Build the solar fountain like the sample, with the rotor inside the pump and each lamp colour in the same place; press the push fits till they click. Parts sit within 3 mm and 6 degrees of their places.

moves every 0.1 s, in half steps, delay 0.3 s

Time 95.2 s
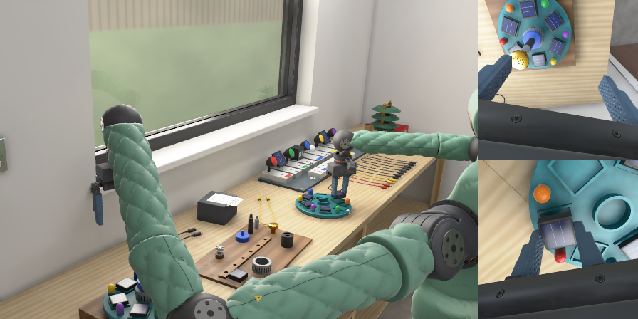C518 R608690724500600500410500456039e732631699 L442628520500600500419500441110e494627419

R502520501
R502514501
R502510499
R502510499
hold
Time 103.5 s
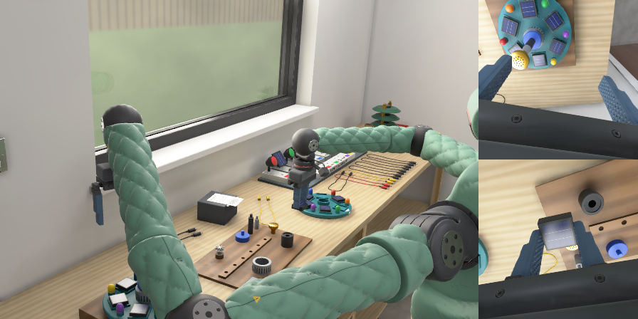C518 R560669646499600500444500417039e675624698 L442628520500600500419500441110e494627419

R571508589e581504507
R571510589
R571512589
R571518589
R569524589
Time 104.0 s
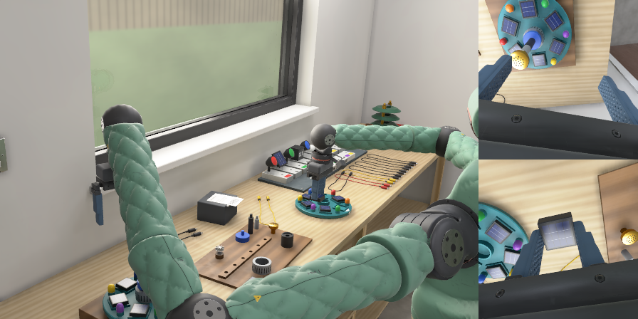C518 R577671667499600500444500417039e701625702 L442628520500600500419500441110e494627419

R568530586e562510494
R567538584
R565548582
R549552563500498500500
R533554540
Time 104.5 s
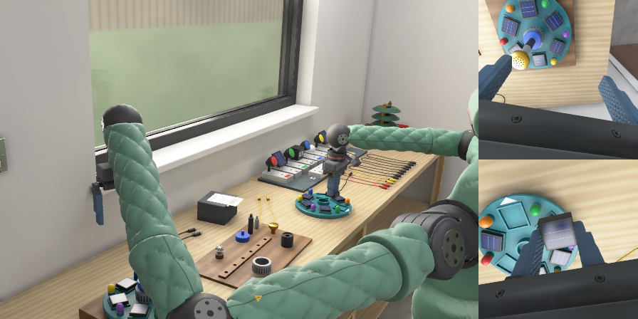C518 R596677692499600500444500417039e722628700 L442628520500600500419500441110e494627419

R516538517
R505518503
hold
hold
hold
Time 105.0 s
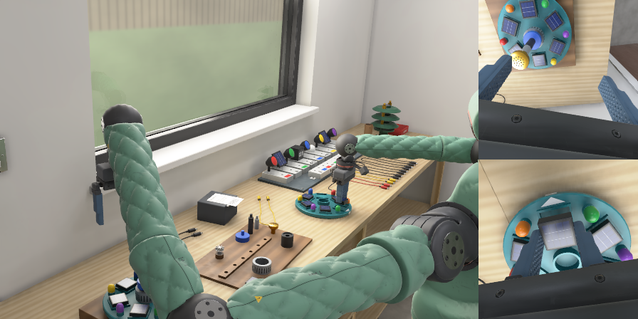C518 R607689706500600500445500417039e733633698 L442627520500600500419500441110e494628419

R504506501e489500501
R504516501e489502501
R502520499
R502518499
R500508500
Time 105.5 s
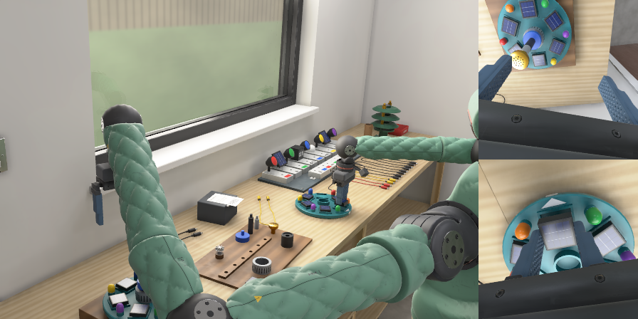C518 R607691707500600500445500417039e734634698 L442627520500600500419500441110e494628419

R502508501
hold
hold
hold
hold
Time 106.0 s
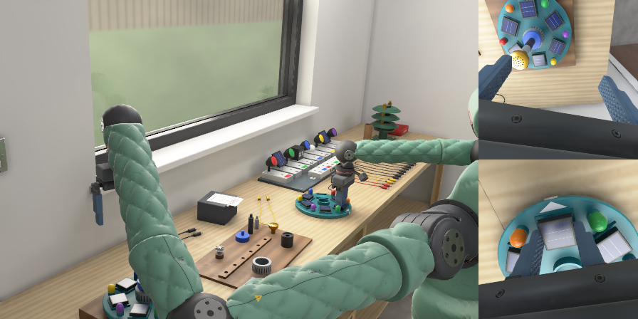C518 R607695706500600500445500417039e733635698 L442628520500600500419500441110e494627419

R502500499
hold
hold
hold
R502498499500500500510
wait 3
R502492499
R502468501
R501442498
R491420481500500500500
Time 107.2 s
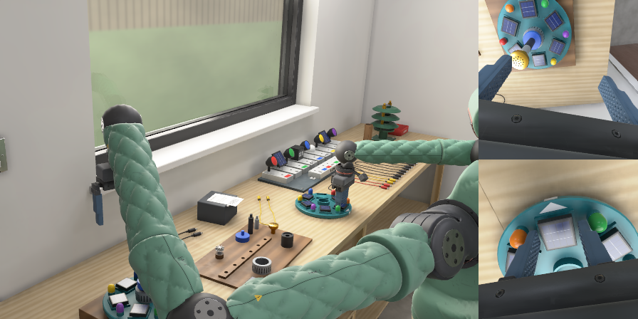C518 R607696706500600500445500417049e733635698 L442628520500600500419500441110e494627419

R480416459500500500503e467468508
R462430434e446470510
R450454416
R442472406500498500500
R443480404
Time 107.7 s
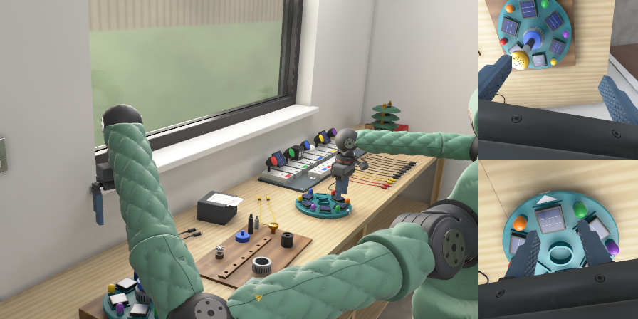C518 R604681703500600500445500417049e731630699 L442628520500600500419500441110e495627419

R442486400498498499500e411496507
R443492402
R443494402
R441496402
R441498402500498500500e402500497
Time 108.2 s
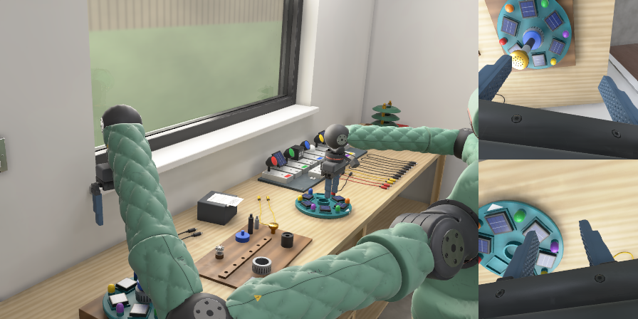C518 R590674679500600500446500416052e714626701 L442628520500600500419500441110e494627419

R441500402
R441500402499498502500
R441502402499498502500
R443504402
R441506402e391504473
